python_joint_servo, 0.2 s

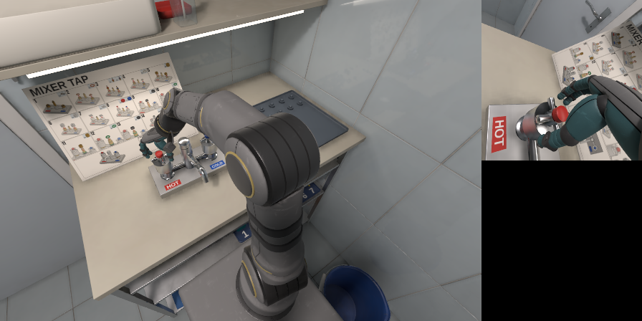R joints 12 6 11 110 36 42 -65, 486 75 113, 0 0 -100, 75 66 0, 60, tips 13 3 105, 20 75 106, 5 75 105. Torso joints 464. Base. Head -34 50. Camera 3 115 593, 53 -36 -76, -56 -83 0
arm.servo_j([0.206, 0.099, 0.199, 1.913, 0.626, 0.727, -1.129])
arm.gripper.move(0.060)
arm.move_thumb(0.013, 0.003, 0.105)
arm.move_index(0.020, 0.075, 0.106)
arm.move_middle(0.005, 0.075, 0.105)
torso.move(0.464)
base.move(0.000, 0.000, 0.000)
head.move(-0.600, 0.871)

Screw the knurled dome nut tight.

arm.servo_j([0.204, 0.037, 0.188, 1.904, 0.581, 0.763, -1.028])
head.move(-0.602, 0.872)
